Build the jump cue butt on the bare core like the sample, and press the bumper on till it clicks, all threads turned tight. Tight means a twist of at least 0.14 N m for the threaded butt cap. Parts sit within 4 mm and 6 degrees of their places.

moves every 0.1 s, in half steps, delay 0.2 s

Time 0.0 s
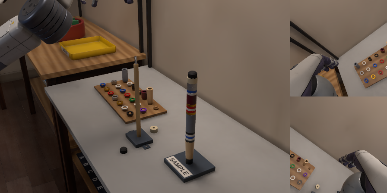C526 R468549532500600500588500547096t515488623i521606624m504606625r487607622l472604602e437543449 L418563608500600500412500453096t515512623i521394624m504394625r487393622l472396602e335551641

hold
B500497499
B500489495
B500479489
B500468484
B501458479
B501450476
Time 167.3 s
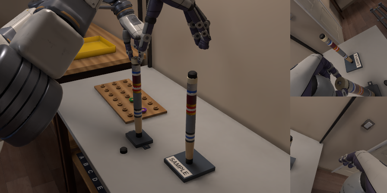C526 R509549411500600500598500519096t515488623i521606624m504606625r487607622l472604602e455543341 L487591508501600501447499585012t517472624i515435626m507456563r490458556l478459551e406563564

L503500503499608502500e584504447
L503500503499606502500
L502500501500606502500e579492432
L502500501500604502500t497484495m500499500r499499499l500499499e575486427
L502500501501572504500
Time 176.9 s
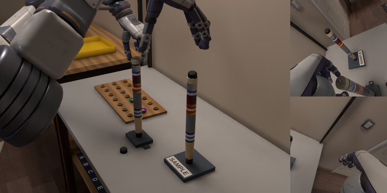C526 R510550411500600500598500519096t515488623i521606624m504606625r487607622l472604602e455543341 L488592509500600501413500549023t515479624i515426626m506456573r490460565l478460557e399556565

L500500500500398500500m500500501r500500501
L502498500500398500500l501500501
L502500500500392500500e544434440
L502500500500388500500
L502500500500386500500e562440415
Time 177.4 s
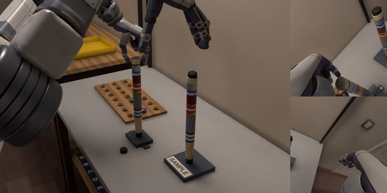C526 R509549411500600500598500519096t515488623i521606624m504606625r487607622l472604602e455543341 L488592509500600499409500459022t515479624i515427626m506456574r490460566l479461559e403541555

L500500498500386502500
L500500500500386502500e569466410
L500502498500386502500e563474409
L500502498500386502500
L500500498499388502500e560506430
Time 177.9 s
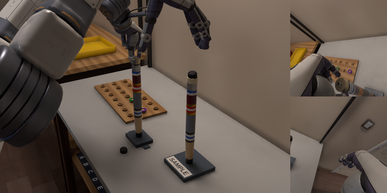C526 R510549411500600500598500519096t515488623i521606624m504606625r487607622l472604602e455543341 L488592509501600500487500401022t515479624i515427626m506456574r490460566l479461559e418530533

L500500500499388502500
L500500500500398500500e545518456
L501502498500426500500e529510464
L501500498500456500500
L500500500500480500500e505498486
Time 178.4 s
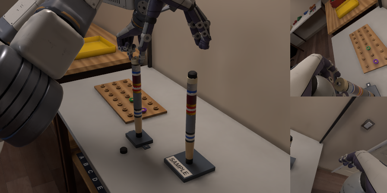C526 R510550412500600500598500519096t515488623i521606624m504606625r487607622l472604602e455543341 L488592509500600500570500428022t515479624i515427626m506456574r490460566l479461559e430533520

hold
hold
L500500500
Lt500497501i500505500
L500500500500504500500t500489500i501513500
L498500500500508500500t500489500i501513500
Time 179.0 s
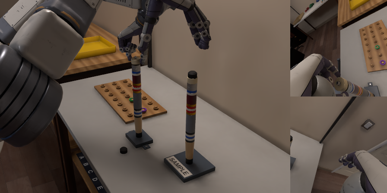C526 R510549411500600500598500519096t515488623i521606624m504606625r487607622l472604602e455543341 L488592509500600500576500435022t515479624i515427626m506456574r490460566l479461559e431532518

L498500500500516500500t500488500
L500500500500526500500t500496499i501507498
L500500500500552500500t500489496i502513495m500500497r500500497l500500498
L500502500500582500500t500482494i503519493
L498500500500600500500t500487496i502514496m500500497r500500497l501500497e451476538
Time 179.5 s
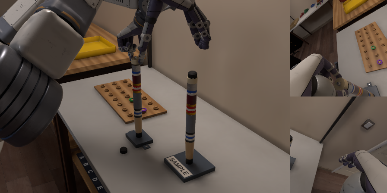C526 R510550411500600500598500519096t515488623i521606624m504606625r487607622l472604602e455543341 L488591509500600500565500424014t516474625i515434627m506456574r490460566l479461559e429531520

L498498500500606500500t499489497i501510497m500500497r500500497
L498500500500604500500t499487497i501511497m500500497r500500497l501500498
L498500500500604500500t499485496i502513496m500500497r500500497l500500498e441502571
L498500500500606500500t498484495i502515495m500500497r500500497l500500498
L497500503500606500500t499482495i503517495m500500497l500500498
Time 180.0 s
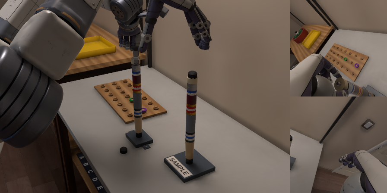C526 R510550411500600500598500519096t515488623i521606624m504606625r487607622l472604602e455543341 L488592508500600500480500402013t517474624i515435626m507456569r490460561l479461556e415528534

L497500503500606500500m500500497r500499497l500499498e436542587
L497500505500604498500t498484495i503517494m500500497l500499498
L497500505500606498500t498483495m500500497l500499498
L499500504498604500500e456568566
L499500506500582500500i502518494m500499499r499499499l500499499
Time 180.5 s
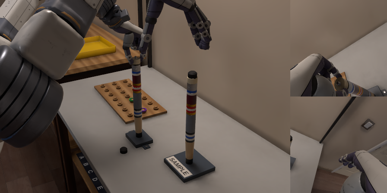C526 R510550411500600500598500519096t515488623i521606624m504606625r487607622l472604602e455543341 L488592508500600500409500459012t517473624i516435626m507456564r491459558l479460552e401540555

L499498506500552498500
L501498506498536500500
L501500506498532500500t497484495r500499499e502534516
L502498508498532500500
L501498506498532500500
